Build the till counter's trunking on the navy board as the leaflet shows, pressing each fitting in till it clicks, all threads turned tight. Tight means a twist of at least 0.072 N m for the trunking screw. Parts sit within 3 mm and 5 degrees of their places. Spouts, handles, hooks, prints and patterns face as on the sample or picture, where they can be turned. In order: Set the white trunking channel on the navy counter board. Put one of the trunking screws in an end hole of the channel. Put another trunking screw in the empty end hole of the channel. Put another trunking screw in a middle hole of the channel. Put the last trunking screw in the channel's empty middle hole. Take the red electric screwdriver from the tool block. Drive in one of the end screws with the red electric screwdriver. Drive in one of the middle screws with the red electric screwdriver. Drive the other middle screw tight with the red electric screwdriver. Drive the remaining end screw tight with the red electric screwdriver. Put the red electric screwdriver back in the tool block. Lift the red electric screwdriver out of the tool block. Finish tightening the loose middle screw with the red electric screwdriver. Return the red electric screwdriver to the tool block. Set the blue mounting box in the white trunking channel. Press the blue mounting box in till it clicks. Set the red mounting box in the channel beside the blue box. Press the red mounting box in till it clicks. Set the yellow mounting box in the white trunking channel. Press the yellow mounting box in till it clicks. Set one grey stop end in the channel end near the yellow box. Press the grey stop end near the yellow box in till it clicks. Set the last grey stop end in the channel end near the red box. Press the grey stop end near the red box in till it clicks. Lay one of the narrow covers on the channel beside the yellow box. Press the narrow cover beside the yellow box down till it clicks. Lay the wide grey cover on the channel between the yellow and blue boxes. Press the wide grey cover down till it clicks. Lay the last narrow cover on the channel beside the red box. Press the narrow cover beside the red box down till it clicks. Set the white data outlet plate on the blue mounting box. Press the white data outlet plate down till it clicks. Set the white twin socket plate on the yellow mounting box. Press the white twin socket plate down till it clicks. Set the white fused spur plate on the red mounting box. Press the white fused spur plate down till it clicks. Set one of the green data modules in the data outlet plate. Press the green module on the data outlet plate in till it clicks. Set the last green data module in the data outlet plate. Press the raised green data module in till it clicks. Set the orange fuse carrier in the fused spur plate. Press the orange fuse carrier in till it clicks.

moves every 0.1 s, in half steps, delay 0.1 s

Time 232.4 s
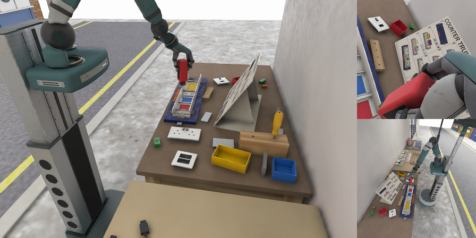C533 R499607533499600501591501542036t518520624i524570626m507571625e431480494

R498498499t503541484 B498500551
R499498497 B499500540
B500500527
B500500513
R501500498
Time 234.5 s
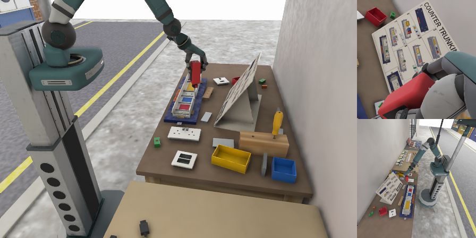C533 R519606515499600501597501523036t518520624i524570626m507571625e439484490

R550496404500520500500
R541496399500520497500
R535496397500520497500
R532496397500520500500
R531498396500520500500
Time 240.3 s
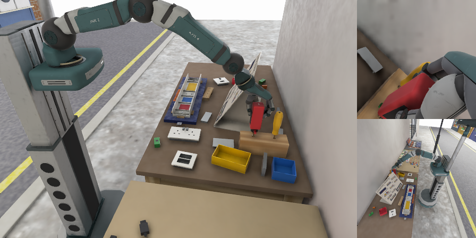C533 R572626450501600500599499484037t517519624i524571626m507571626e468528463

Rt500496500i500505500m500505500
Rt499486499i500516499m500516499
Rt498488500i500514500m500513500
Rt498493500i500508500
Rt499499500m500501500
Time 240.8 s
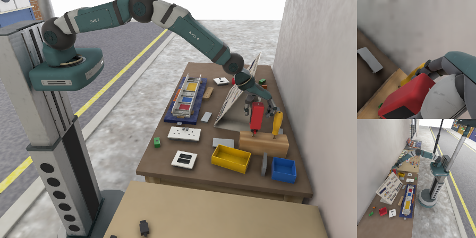C533 R572626450501600500599499484065t516506624i524586625m507586625e468528463

Rt499501500
hold
Rt500501500
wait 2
R500478500
R498452499
R492426501
R479416504t500494500i500506500m500506500
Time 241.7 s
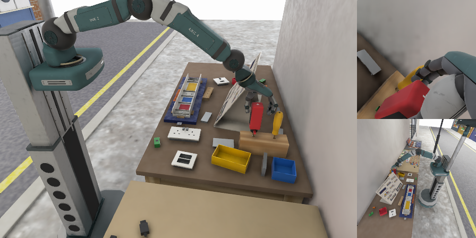C533 R572621450501600500599499484065t515507624i524586626m507586625e467525463

R451428506t500483499i500517499m500518500
R422454511t500482499i499517499m500519500
R403478514
R398496518500498503500i500504499
R399506529497494503500
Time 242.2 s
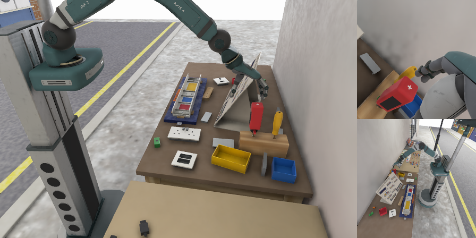C533 R557606452502600500599498484096t515489623i524605625m507605626e456502465

R408514544496490502500
R421520562494484501500
R435526576493476499500
R445530587490472500500
R448532589490472500500
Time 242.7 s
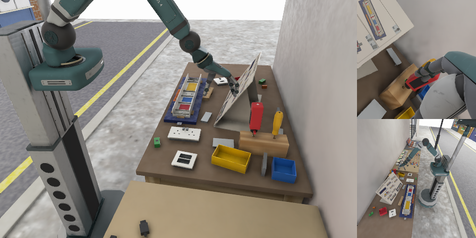C533 R534609465502600495600498497096t515488623i524604625m507606625e447490470

R450532590491470498500
R451530592491470498500
R450532593491468498500
R448532592493468496500
R450532590491468495500
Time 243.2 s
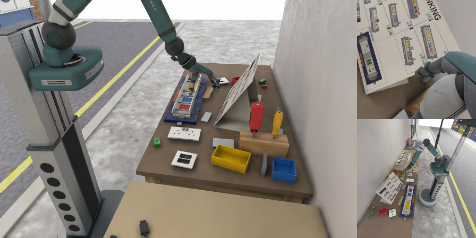C533 R520618489507599487597496525096t515488623i524604625m507606625e446490481

R450530590491466495500
R452528585493468496500
R456526580494472498500
R463522565495476496500
R472516550497482497500
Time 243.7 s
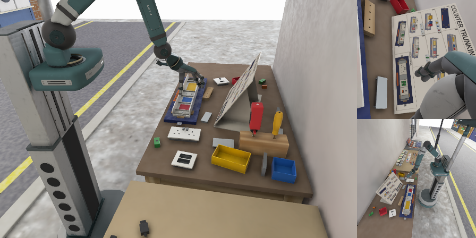C533 R508626510515597483585496552096t515488623i524604625m507606625e447492493

R484508529498490499500
hold
hold
hold
hold
B499500500
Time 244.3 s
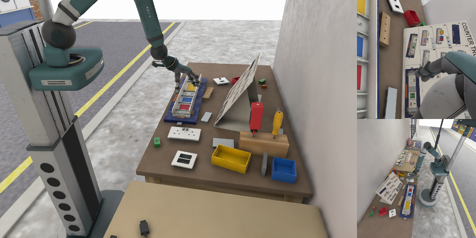C533 R504628517518597482580496560096t515488623i524604625m507606625e447494497

B492500500
R498500499 B479500500
B464500500
B452500501
B443500501
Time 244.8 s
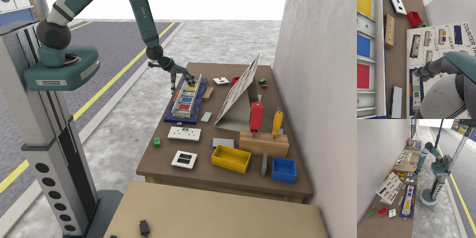C533 R497628517518597482580496559096t515488623i524604625m507606625e439494497

B441500500
B443500500
B450500500
B460500500
B474500500
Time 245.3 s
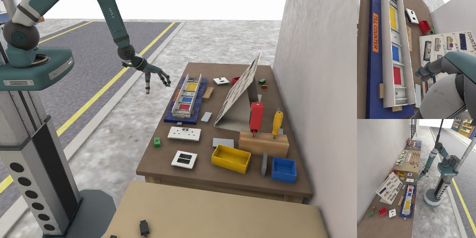C533 R466628519519597482580495560096t515488623i524604625m507606625e409494499

B489500500
B498500496
B501500489
B501500480
R498498499 B500500471
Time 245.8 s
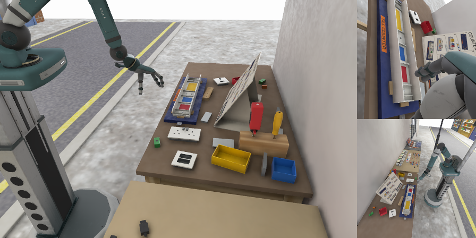C533 R460628518518597482581496559096t515488623i524604625m507606625e403494498

B500500463
B500500456
B500500449
R499500497 B500500443
B500500437
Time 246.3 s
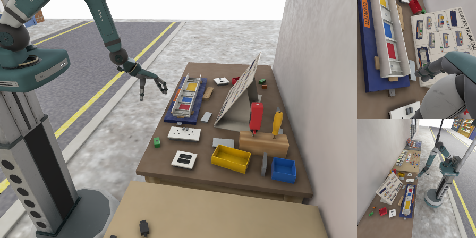C533 R465628498515597480589496546096t515488623i524604625m507606625e405494487

B500500432
B500500428
B500500424
B500500420
B500500418
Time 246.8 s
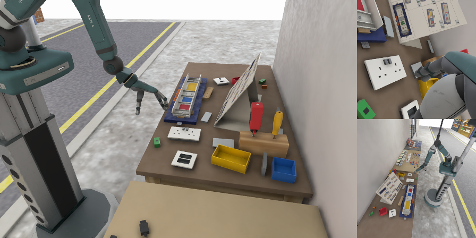C533 R465628462510597476597496522096t515488623i524604625m507606625e404494467

B500500417
B500500417
B500500417
B500500417
B500500419
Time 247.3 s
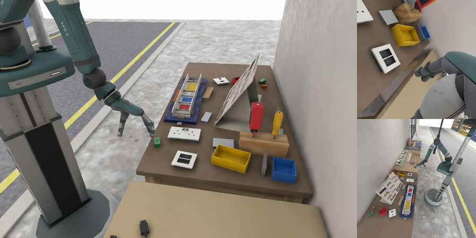C533 R453628421502597475599496491096t515488623i524604625m507606625e397494444

B500500423
B500500426
B500500430
B500500435
B500500442
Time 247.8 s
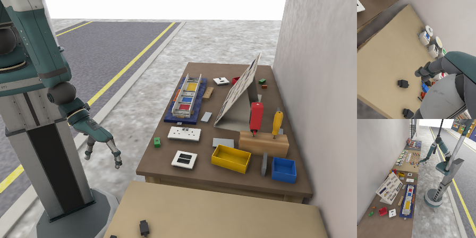C533 R431628387495597475593496463096t515488623i524604625m507606625e384494426

B500500448
B500500454
R500500500 B500500461
B500500470
B500500478
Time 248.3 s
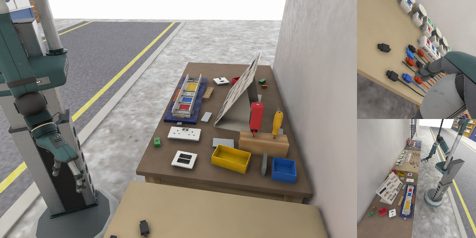C533 R412628370490597477584496446096t515488623i524604625m507606625e373494416

B500500486
R501500502 B500500493
B504500499
B512500501
B521500501
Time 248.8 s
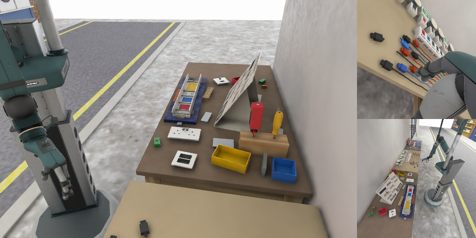C533 R407628366489597477582495442096t515488623i524604625m507606625e370494413

B530500500
B538500500
B546500501
B553500501
B559500501
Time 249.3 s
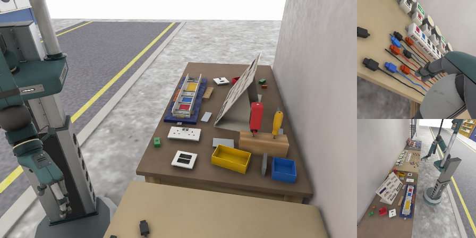C533 R412628346489597477582495443096t515488623i524604625m507606625e376494391

B563500500
B566500500
B569500501
B570500501
B571500501
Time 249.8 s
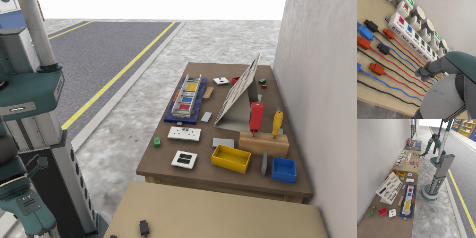C533 R421628316489597477582496443096t515488623i524604625m507606625e383494364

B569500501
B567500501
B563500500
B558500500
B552500500
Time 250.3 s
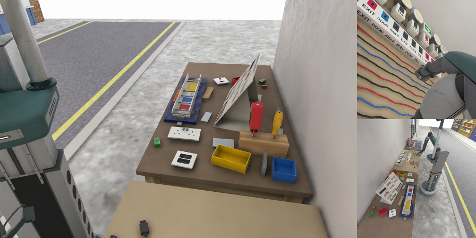C533 R431628281489597477582496443096t515488623i524604625m507606625e393494329

B546500501
B539500501
B530500500
B521500500
B512500500
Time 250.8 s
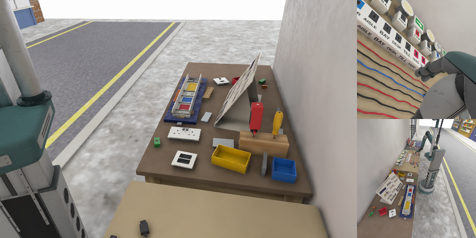C533 R437628258489597477582496443096t515488623i524604625m507606625e400494306

hold
hold
hold
hold
hold
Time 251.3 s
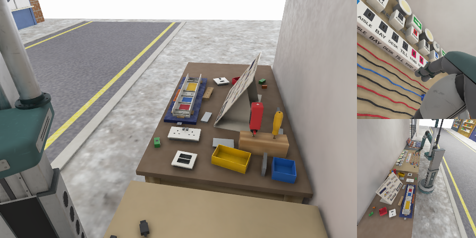C533 R438628256489597477582496443096t515488623i524604625m507606625e400494303

B501500501
B505500507
B511500516
B518500527
R503502498 B524501536
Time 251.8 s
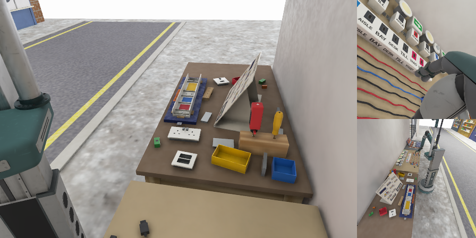C533 R441628256490597477583495445096t515488623i524604625m507606625e402494302

B530501545
B535502552
R500500500 B541502559
B545503565
B549503570
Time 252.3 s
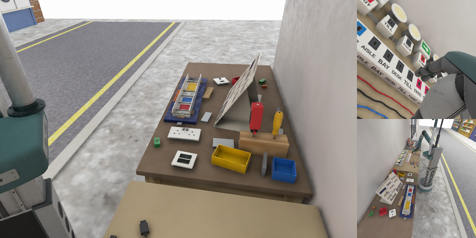C533 R465628256494597475592495460096t515488623i524604625m507606625e419494295

B551504575
R502500501 B553504578
B555504579
B556504580
B556505582
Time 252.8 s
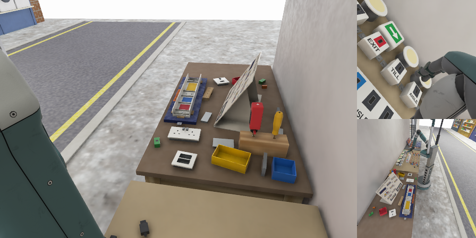C533 R508628267502597475599495491096t515488623i524604625m507606625e455494290

B554504579
B553504575
B550504573
B547504569
B543503561
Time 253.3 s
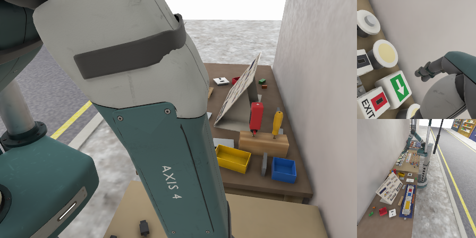C533 R539628287509597476598496518096t515488623i524604625m507606625e479494294

B539503554
R498500499 B533502547
B528502539
R498498499 B521502530
B515501521
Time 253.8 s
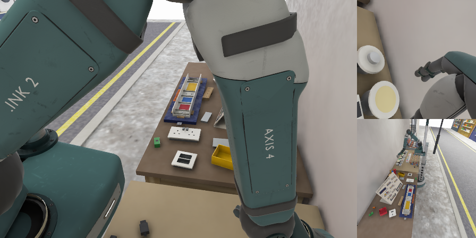C533 R559628306513597478593496537096t515488623i524604625m507606625e499494301

R498498499 B509501512
R499500497
hold
hold
hold
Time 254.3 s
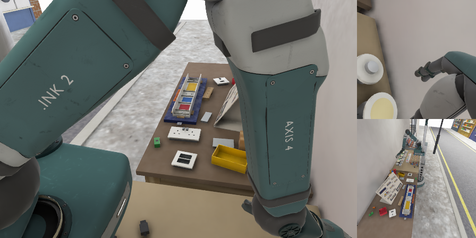C533 R563628310514597479592496540096t515488623i524604625m507606625e503494303

R500500500
hold
hold
hold
hold
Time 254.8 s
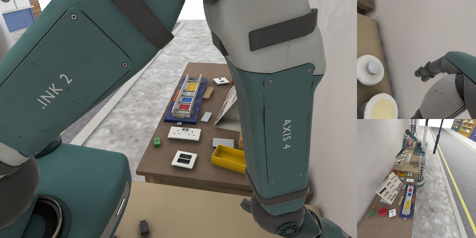C533 R563628310514597479591496540096t515488623i524604625m507606625e503494303

R505504521498494499500 B500500500
R511510546496486498500
R518516572495480497500
R522518589495474497500
R523520597495472497500
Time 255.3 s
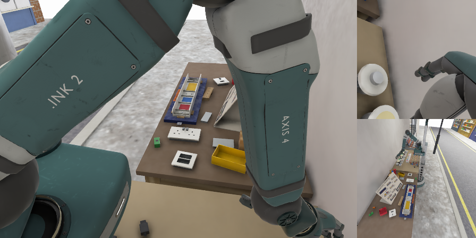C533 R566630319517596478587496549096t515488623i524604625m507606625e504496308

R523520601496472496500
R524520604496474496500
R524522604496474496500
R524522604494474495500
R523520601496476496500
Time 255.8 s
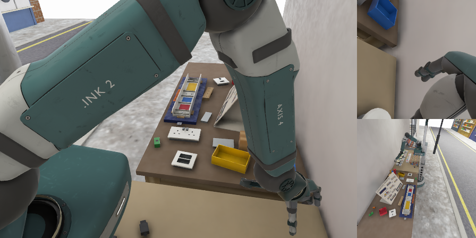C533 R573635345526594478572497569096t515488623i524604625m507606625e507505321

R522520603496476494500
R522522603496478494500
R522522603496478494500
R523520601495478493500
R523520601496480494500
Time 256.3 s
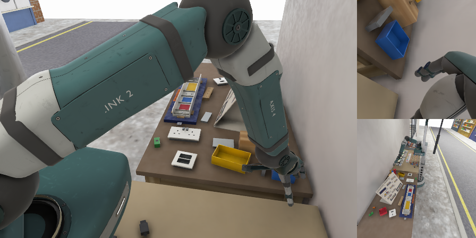C533 R580641372535592480556497583096t515488623i524604625m507606625e508517334

R523520601496480494500
R523522601496480494500
R522522598496482494500
R520518590496484494500
R517514578496486494500
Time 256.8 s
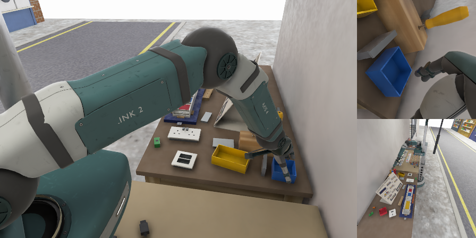C533 R587647399543589482539499592096t515488623i524604625m507606625e507535345

R513512563498488495500
R510510547499492497500
R504504527
R500500509501498498500
hold
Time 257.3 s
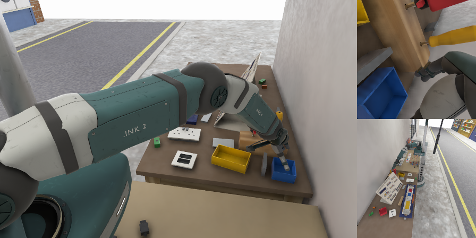C533 R591650413547587484531501595096t515488623i524604625m507606625e506549349

hold
R503516499502502501500
R504534500501502503500
R504546497501502503500
R503546499
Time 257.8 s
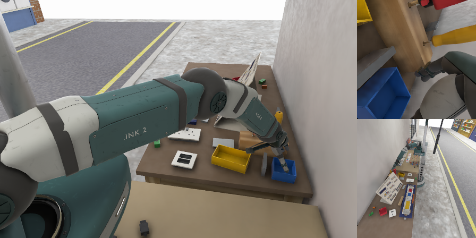C533 R591653414547587484531500595096t515488623i524604625m507606625e506553349

R500540500
R500528500500500500500
R500514500
R500504500
hold
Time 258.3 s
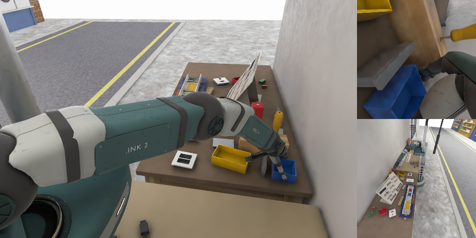C533 R592662414546587484532500595096t515488623i524604625m507606625e505563348

hold
Rt500509501i500496500m500495500
Ri500496500
Rt500508501i500497500m500495500
Rt500501500i500505498m500495500
Rm500495500
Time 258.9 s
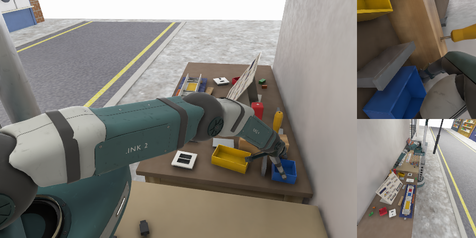C533 R592662414546587484532500595090t515495624i524598627m507601625e505563348

Rm500495500
Rm500495500
Rm500495500
Rm500495500
Rm500495500
